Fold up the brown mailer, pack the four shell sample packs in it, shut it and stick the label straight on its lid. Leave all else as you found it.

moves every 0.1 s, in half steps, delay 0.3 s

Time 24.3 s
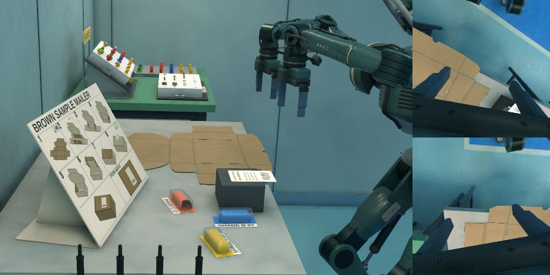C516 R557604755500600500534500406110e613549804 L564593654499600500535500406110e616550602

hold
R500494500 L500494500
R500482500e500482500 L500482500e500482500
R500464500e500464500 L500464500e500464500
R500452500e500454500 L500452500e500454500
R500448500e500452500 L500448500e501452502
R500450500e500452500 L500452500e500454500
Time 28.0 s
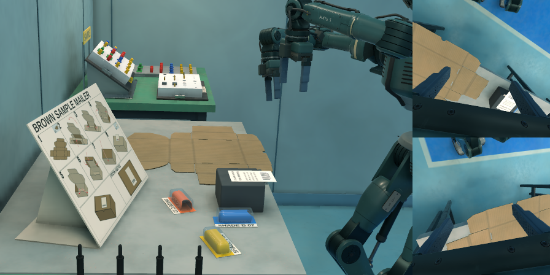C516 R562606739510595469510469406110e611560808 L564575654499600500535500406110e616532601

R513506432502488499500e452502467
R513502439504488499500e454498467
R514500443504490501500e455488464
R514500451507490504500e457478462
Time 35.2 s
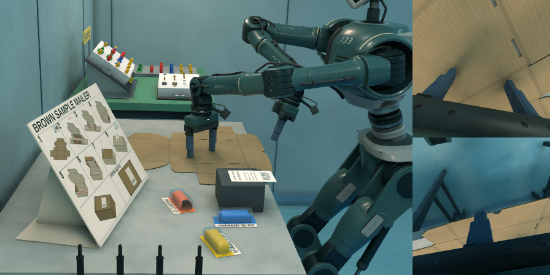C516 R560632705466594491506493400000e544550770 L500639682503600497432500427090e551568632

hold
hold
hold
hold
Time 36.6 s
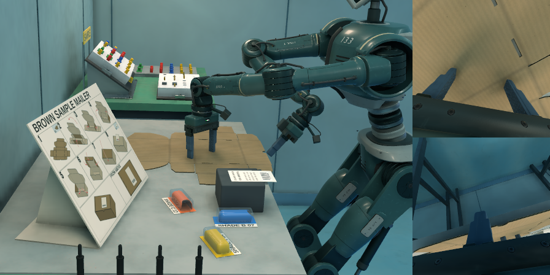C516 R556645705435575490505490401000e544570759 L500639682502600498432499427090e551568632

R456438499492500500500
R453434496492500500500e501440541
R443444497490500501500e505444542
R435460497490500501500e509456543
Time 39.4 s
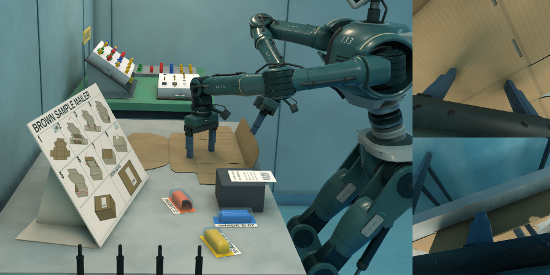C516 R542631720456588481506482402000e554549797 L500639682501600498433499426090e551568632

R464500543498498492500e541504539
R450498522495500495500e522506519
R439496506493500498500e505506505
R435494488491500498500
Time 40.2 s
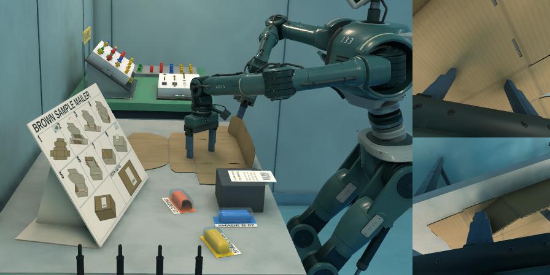C516 R528630739468592478506479402000e570551816 L500639682501600498433499426090e551568632

R489498437497498495500e458494451
R509498442498498492500
R527496445500498492500
R536506455500498492500
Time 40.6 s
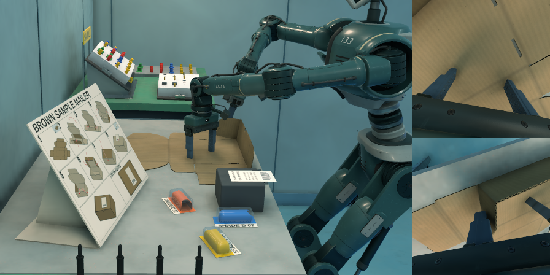C516 R520629729469591471505472404000e563552809 L500639682501600498433499426090e551568632

R532508465502496491500
R507482486506498490500
R480448503510498491512 L505514497499500498497
R466424513516498491500 L507480488501498498500
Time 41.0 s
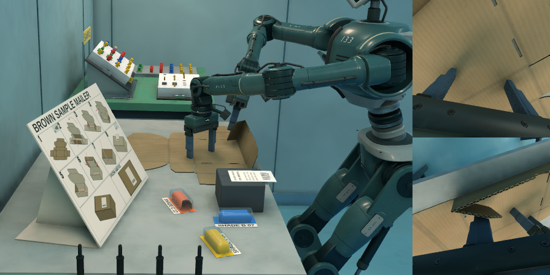C516 R525629717475592470505471404000e556551801 L500639682501600498433499426090e551568632

R464420512519498493522e495446474 L510444475501494498485
R464454495517498493500e485464459 L514426467505488503500
R464498481515498496518 L528440464509482504482
R460522473514500496500 L533452460511478503500
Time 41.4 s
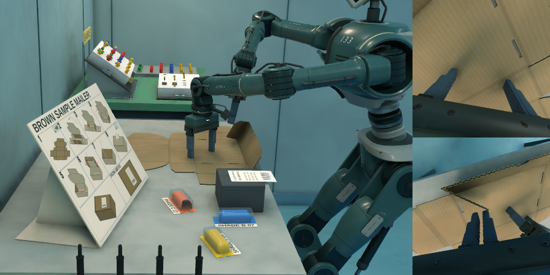C516 R523619716481596477505478403012e555546797 L500638681502600498433500426087e551567630

R460522473514500498518 L533456460510476506480
R462520475512500499500 L533456462510476506500e533476429
R467524476512500499518 L535456462510476506482e536476432
R471530477510500499500 L544460461509476504500e540484433
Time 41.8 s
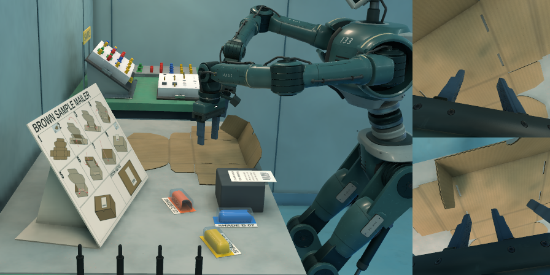C516 R515615713486598488506489401039e550542787 L505624673499600504443503418060e555561615

R478532479508500498517 L553466465509474502485e545484436
R485538483504500499500 L566474468507472502500e549488437
R491544488502500501516 L577484471506470500489e552494440
R497548488 L590492472506468498500
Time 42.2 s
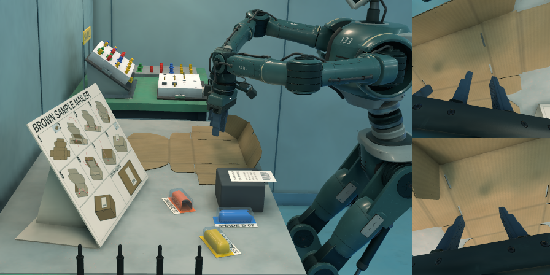C516 R508621708487599497506498400066e546545774 L514615665492599511458507409033e563557599

R499548488500500500513 L599496474503466497494
R501548489 L603502475503466497500
R500546494 L597510476502468499495
R501542496e497520488 L575532480502474506500
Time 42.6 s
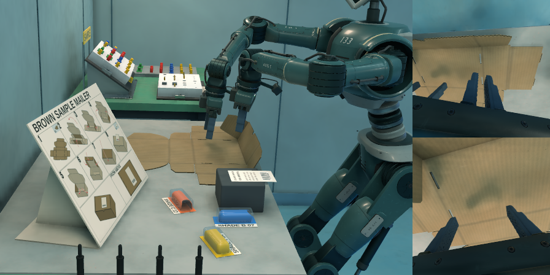C516 R505630704488599500505500400091e544550768 L530610659488598514480511403013e574555586

R499534498e497512490 L548556487502480516500
R501526502 L519580493500488525500
L498590494499492529500
R501526502 L493560498499496519500e506530498
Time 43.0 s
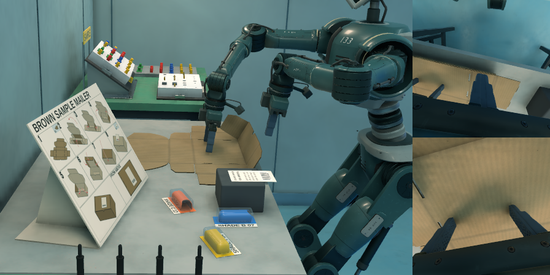C516 R505639703488599499506500400099e543556765 L550613654483598513503513401000e587556577

L496522499500500506500e500504500
hold
L498502499500500500500
hold
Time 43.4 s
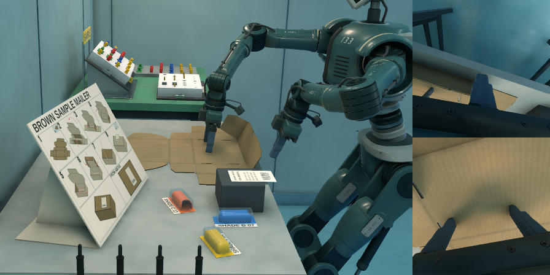C516 R505639703488599499506500400099e543555765 L553629652465593511507514401000e591565575

hold
hold
hold
L494502500
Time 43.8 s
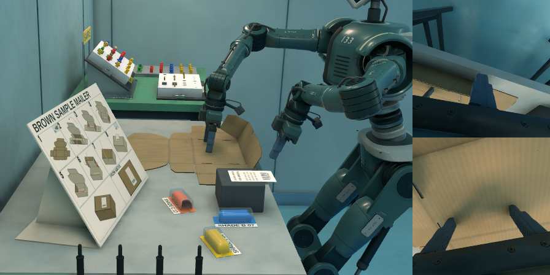C516 R505639703488599499506500400099e543555765 L552629652464593511507514401000e591564575

hold
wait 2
L467510494501502498500
L438518492505502497500
L428510492508500500500
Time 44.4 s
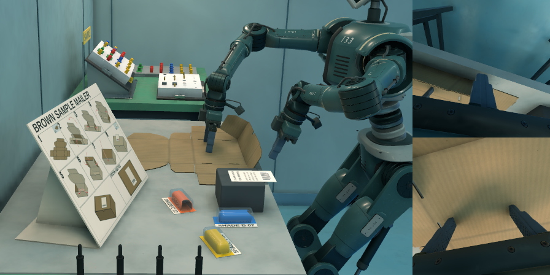C516 R505639703488599499506500400099e543555765 L552629652464593511507514401000e590564575

L431498496509500502500
L431494504511500501500
L431500514511498501500
L440496532513500501500
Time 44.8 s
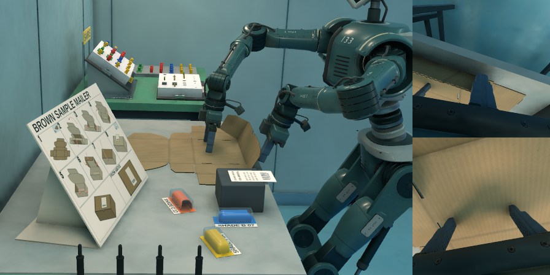C516 R505639703488599499506500400099e543555765 L542631651465593514506517402000e589564576

L454492545511500501500e460500527
L466492557508500500500e453498533
L479496561505502495500
L500498562502502491500
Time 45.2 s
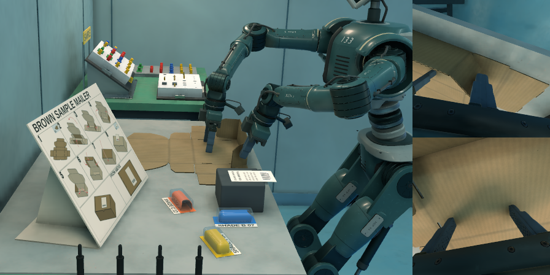C516 R505639703488599499506500400099e543555765 L529629655465591522506526404000e585565579

L520498559502502491500
L530506550502502491500
L527510538499504490500
L502486514495504489500
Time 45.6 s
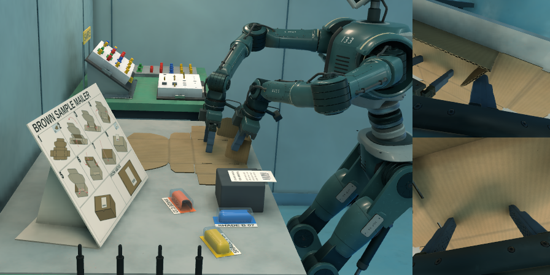C516 R505639703488599499506500400099e543555765 L525628667468591526506529404000e574565587

L472456487491502490511
L451446465488502487500
L441450451485504483524e487458512
L436462447485506483500e484464517
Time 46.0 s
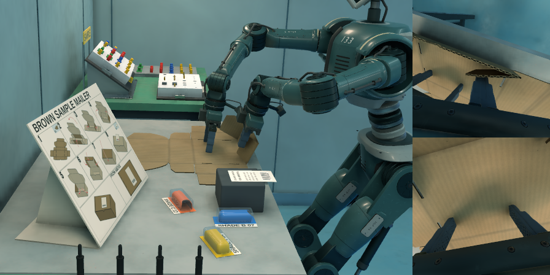C516 R505639703488599499506500400099e543555765 L530627675475593525506528404000e569565592

L437478451488506485520
L439500458490508486500
L440516468493510489518
L441528472494510493500
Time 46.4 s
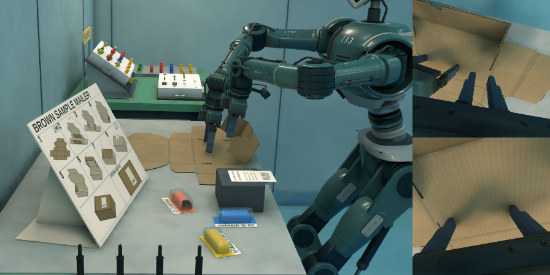C516 R505639703488599499506500400099e543555765 L519616666486598517506518402024e567557594

L441530474494510493518
L441532474494512493500
L442532476495512495518
L444532476495510495500
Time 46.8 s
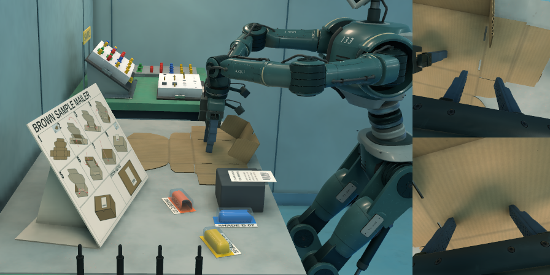C516 R505639703488599499506500400099e543555765 L506617658495599512500512401051e562558600

L446538477495510495507
L463560485
L480576493498502499500e492530531
L491556496
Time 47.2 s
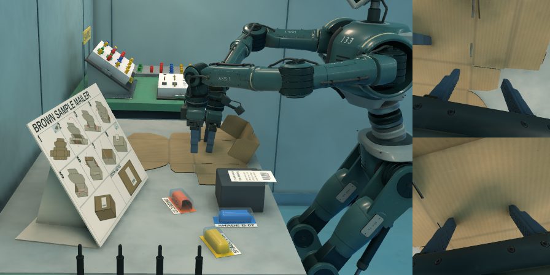C516 R505639703488599499506500400099e543555765 L494624653501600508492508401078e557561610

L496520499
hold
hold
L496504499
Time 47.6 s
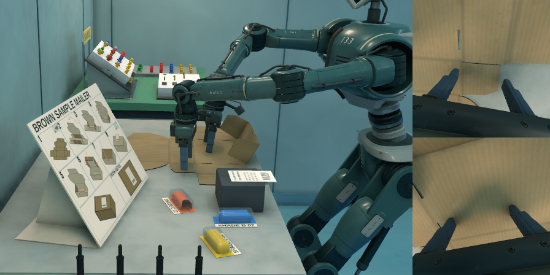C516 R505639703488599499506500400099e543555765 L489636651503600506489507401080e554567617

L495508497
L497510495
L497512495500498500500
L497514497
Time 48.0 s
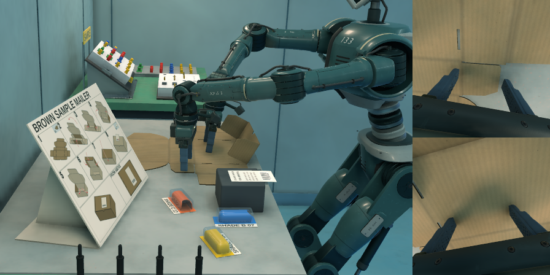C516 R505639703488599499506500400099e543555765 L489636651503600506489506401080e554567617

L498516501
L498516501
L498514501
R498502499 L498502501
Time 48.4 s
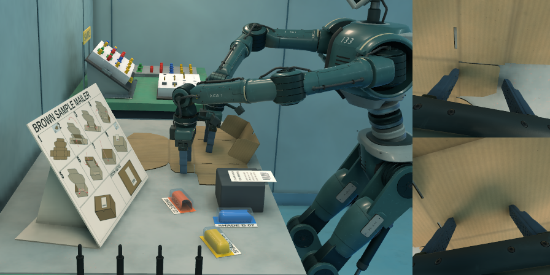C516 R505639703488599499506500400099e543555765 L489638650503600506490506401080e554568617

hold
hold
hold
R501504502500500500500
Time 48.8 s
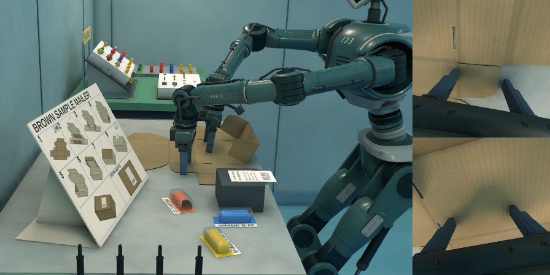C516 R505639703488599499506500400100e543555765 L489639650503600505490506401080e554569617

hold
R502508501 L499504502
R511520501 L500504506
R513526501 L499506511
R515528500 L499506513502502499500
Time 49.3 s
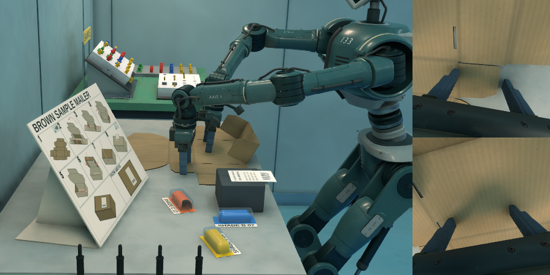C516 R505639702488599499506500400100e543555765 L489639650503600506490506401080e554568617

L499506513
L499506511
hold
hold
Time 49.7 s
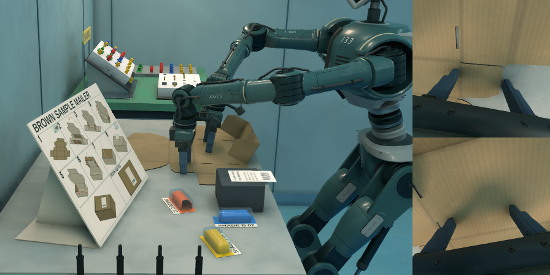C516 R505639702486599499505500400100e543555765 L489639651502600505490506401081e554569618

L498504509
L499504511502502501500
L498504509503502512500
L498504509506500523500
L498502509508500529500
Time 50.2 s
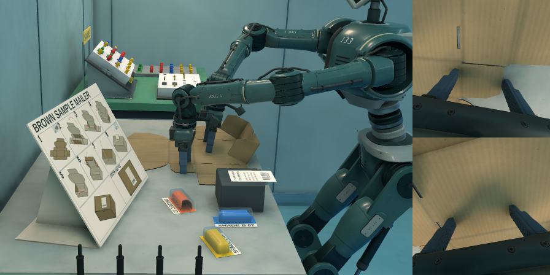C516 R505639702486599499505500400100e543555765 L489639651503600505490505401081e554569619

L498502509508500529500
L498502509508500529500
R513528501501500496500 L498502509508500529500
L498502509506500529500e523496463
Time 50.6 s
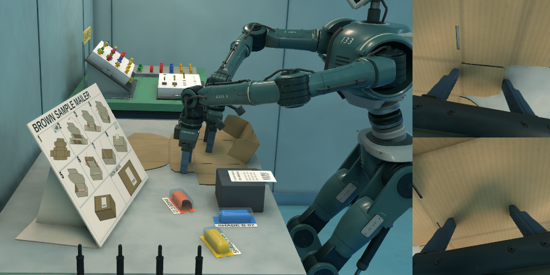C516 R505639702486599499505500400100e543555765 L489639652488599506490505401081e557568610

L498500509507498527500
L494496510514490515500
L492492510522480504500
L490488509527474499500
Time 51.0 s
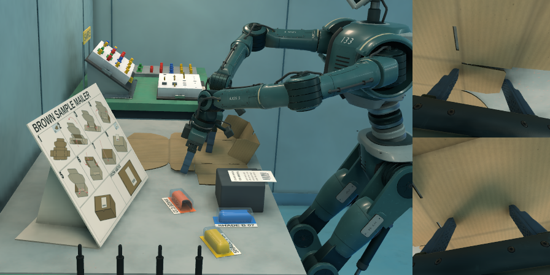C516 R505639702486599499505500400100e543555765 L488638652466594507490504401081e562567601

L491486506528476497489
L495476505526490495500
L498468509523506494482
L498464517519510487500
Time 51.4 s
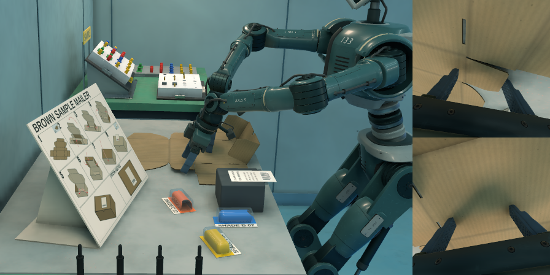C516 R505639702486599499505500400100e543555765 L487636652458590513503516401081e565568598

L497466526513510480483
L495478526500508477500
L495490528488506478485
L495498528480506478500
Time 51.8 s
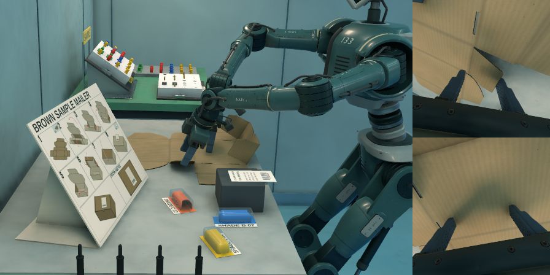C516 R506639702486599499505500400100e543555765 L487630652463589526507531405058e567568595

L494504524474504480484
L492506517473502482500
L489508511476502486484e471484568
L483508505480502489500
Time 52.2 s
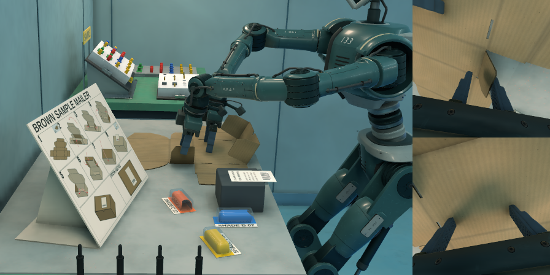C516 R506639702486599499505500400100e543555765 L486627658480595522507524403034e560565605

L480504501483500492500
L485504500488500495500
L492502500
L496502499500500500500
